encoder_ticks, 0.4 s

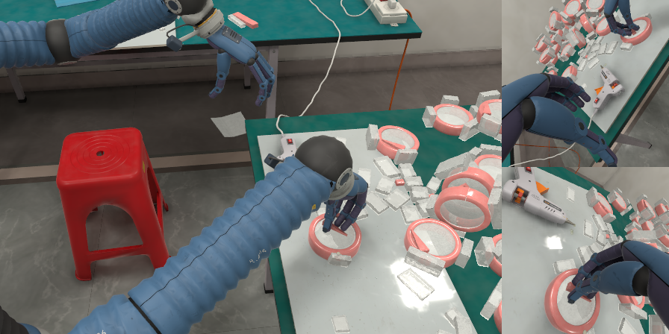R joints 84 15 -63 58 67 -67 -3, 1000 -24 50, -5 -4 -100, 77 64 -7, 8, tips 15 32 144, 22 54 142, 6 54 142, -10 51 138. L joints 71 40 -42 98 55 -86 22, 846 260 159, 0 0 -100, -95 31 0, 89, tips 15 10 142, 23 -93 142, 6 -93 142, -11 -94 138. Torso joints 233. Camera 777 -581 742, 9 72 -69, 99 -12 1
3002,2218,1328,2705,2809,1281,2015,8,15,32,144,22,54,142,6,54,142,-10,51,138,2856,2509,1568,3162,2678,1074,2295,89,15,10,142,23,-93,142,6,-93,142,-11,-94,138,233

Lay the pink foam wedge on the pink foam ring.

3005,2218,1330,2705,2809,1277,2015,11,15,29,144,22,55,142,6,57,142,-10,53,138,2856,2509,1568,3162,2678,1074,2295,89,15,11,141,23,-92,142,6,-94,142,-11,-94,137,233
